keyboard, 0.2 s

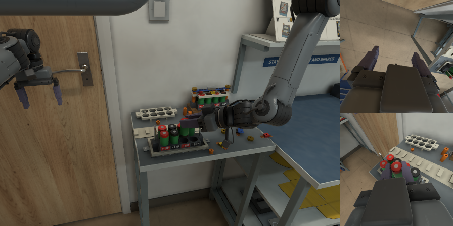R 69 383 618, -79 40 47, 51 0 86, 31. L -437 334 641, 0 100 0, 95 0 30, 94. Base. Camera 507, 1 49 87, 100 -2 0

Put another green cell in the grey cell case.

R> f9 s1 x31
